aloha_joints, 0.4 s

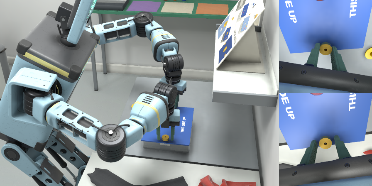R joints 107 31 -77 98 -100 98 -27, 523 -138 92, 1 -1 -100, 100 3 1, 42. L joints 130 23 -108 90 -79 76 133, 537 95 98, 0 -1 -100, -93 37 0, 28. Torso joints 387. Base. Camera 597 -1306 1041, -13 84 -53, 99 13 -2
[2.266, 0.400, -1.884, 1.577, -1.381, 1.331, 2.321, 0.25, 1.861, 0.543, -1.346, 1.704, -1.749, 1.712, -0.477, 0.39, 0.387, 0.000, 0.000, 0.000]

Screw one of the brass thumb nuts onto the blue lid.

[2.266, 0.400, -1.884, 1.578, -1.381, 1.332, 2.321, 0.19, 1.861, 0.543, -1.345, 1.704, -1.749, 1.713, -0.479, 0.34, 0.387, 0.000, 0.000, 0.000]
